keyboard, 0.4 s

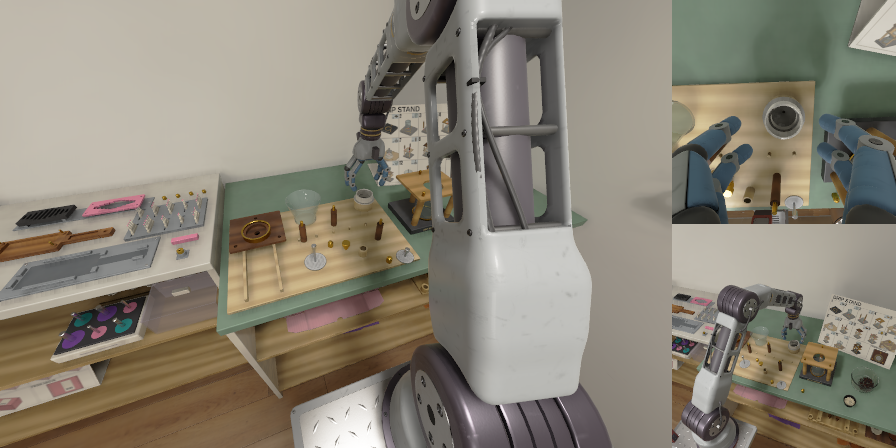R 99 401 643, 0 100 0, 95 0 31, 87, tips 18 -56 147, 18 47 147, -18 47 147, -18 -47 147. Head -18 43. Camera 1313, 0 68 74, 100 0 0

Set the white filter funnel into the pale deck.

> f11 x19 thumb 0 7 0 index 0 -4 -1 middle 0 -3 -1 ring 0 4 -1
